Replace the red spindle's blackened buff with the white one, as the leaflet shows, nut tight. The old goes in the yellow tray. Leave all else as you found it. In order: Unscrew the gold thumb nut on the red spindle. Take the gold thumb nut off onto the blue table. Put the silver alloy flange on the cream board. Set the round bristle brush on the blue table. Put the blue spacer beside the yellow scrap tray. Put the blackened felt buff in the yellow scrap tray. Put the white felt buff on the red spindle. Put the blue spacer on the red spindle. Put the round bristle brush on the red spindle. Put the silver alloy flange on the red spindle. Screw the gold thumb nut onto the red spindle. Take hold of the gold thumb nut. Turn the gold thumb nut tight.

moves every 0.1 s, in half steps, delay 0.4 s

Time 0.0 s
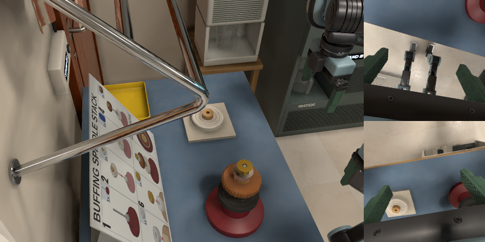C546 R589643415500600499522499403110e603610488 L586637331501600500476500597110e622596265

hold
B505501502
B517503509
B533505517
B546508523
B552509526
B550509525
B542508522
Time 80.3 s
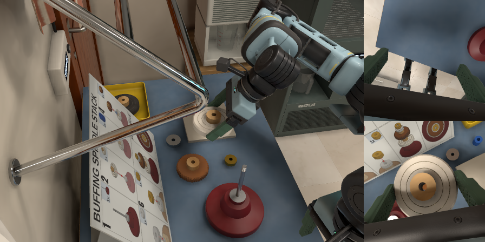C546 R523652397443582505509500600092e566624473 L562638306501600500466500594110e605596245

R544500433e474452427
R534504454e484470444
R524508471e488488462
R514514484e491500477
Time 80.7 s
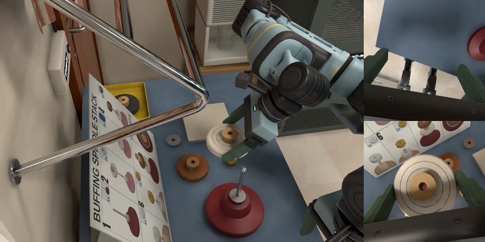C546 R531647378443582506511500599092e552613453 L562637306501600500466500594110e605596245

R507520491e493504487
R502516496
hold
hold
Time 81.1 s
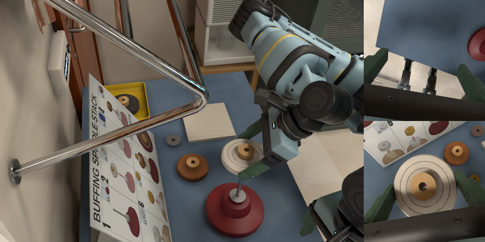C546 R538649369443582506511500599092e548606441 L562637306501600500466500594110e605596245

hold
R500506500500502500500
R498514500
R498524500
R498528500
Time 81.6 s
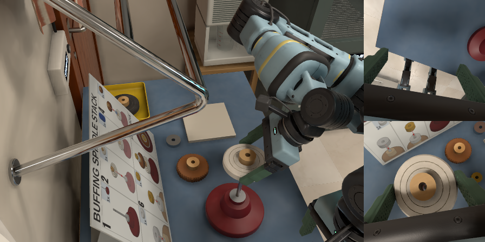C546 R539651368443582506511500599092e547607439 L562637307501600500466500594110e605596245

R500518498e498502498
R502506498e504488498
R502502500e508482503
R502504502e505490505
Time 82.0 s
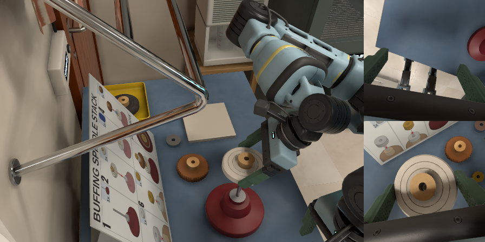C546 R538655368443582507512500599092e546608439 L562637307501600500466500594110e605596245

R500504500e502496502
R498504500e500500500
Re500498500
R500500498
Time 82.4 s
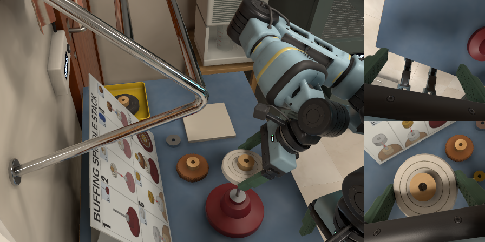C546 R539657368443582507512500599092e546607439 L562637306501600500466500594110e605596245

hold
hold
R500526500
R500552500
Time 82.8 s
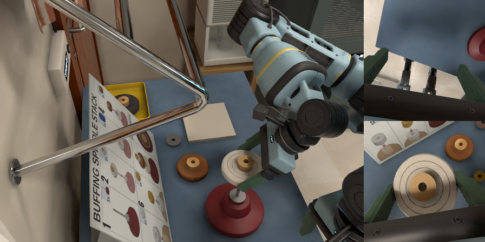C546 R538657368443582507512500599092e547607439 L562637307501600500466500594110e605596245

R500566500
R500566498
R500566498e487530490
R500564500e489532493
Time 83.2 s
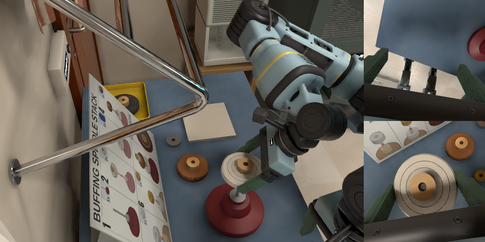C546 R539661368443582507512500599092e546608438 L562637307501600500466500594110e605596245

R500552500e491530495
R500538500500500500518e495518493
R500520500
hold
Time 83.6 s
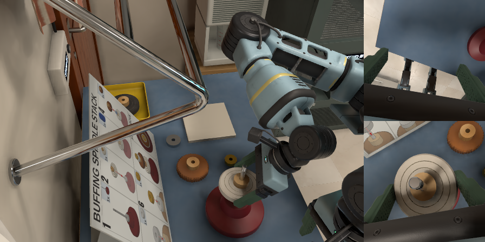C546 R538676368443582507512500599092e543615436 L562637307501600500466500594110e605596245

hold
hold
hold
R500466500
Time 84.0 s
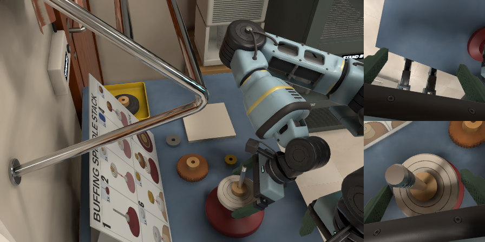C546 R538683368443582507512500599110e542620435 L562637306500600500466500594110e605597245

R500430500
R502408500
R500400502500500500460e522444517
R491400505500500500460e524450521
R480412516500500500460e527464531
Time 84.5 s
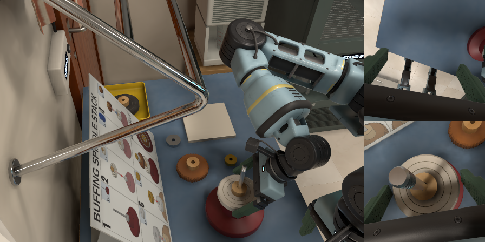C546 R538680368443582507512500599110e542618435 L562638306501600500466500594110e605597245

R453450537500500500460e528494554
R429484556
R421504569
R425510574
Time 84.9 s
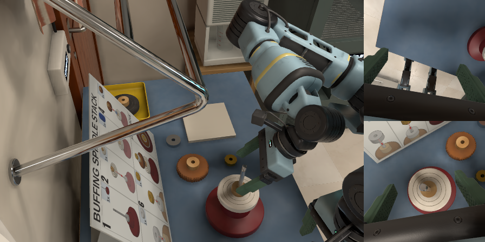C546 R538658369443582506512500599086e547608439 L562637307500600500466500594110e605596245

R432514579
R438520583
R446526586
R449528589e550536556
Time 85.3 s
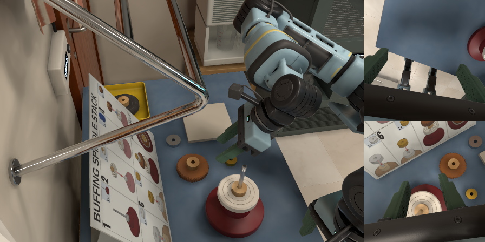C546 R525652379443582506512500599046e553611454 L562638307501600500466500594110e605596245

R451530589e551532550
R453530589500500500500e547530542
R457532590
R459532590
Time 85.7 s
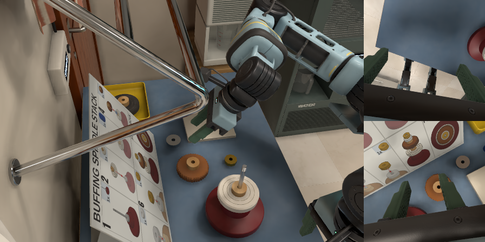C546 R512656395443582506511500599046e562621468 L562637306501600500466500594110e605596245

R467538591
R475542594
R483546593
R490552589
